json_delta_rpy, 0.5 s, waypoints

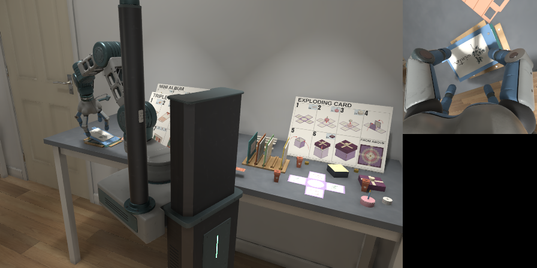R 676 -58 90, 20 -21 -96, -56 78 -29, 110, tips 0 -65 157, 64 0 158, 0 64 158, -64 0 157. Base. Camera -679 553 557, 66 -68 -33, -71 -70 3

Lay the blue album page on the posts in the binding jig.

{"arm": {"position": {"x": 9.1, "y": -31.1, "z": -2.5}, "rotation": {"roll": 12.2, "pitch": 11.4, "yaw": -14.7}, "thumb": {"thumb_x": 0.0, "thumb_y": -0.2, "thumb_z": 0.0}, "index": {"index_x": 0.4, "index_y": 0.0, "index_z": 0.0}, "middle": {"middle_x": 0.0, "middle_y": 0.3, "middle_z": 0.0}, "ring": {"ring_x": -0.4, "ring_y": 0.0, "ring_z": 0.0}}}
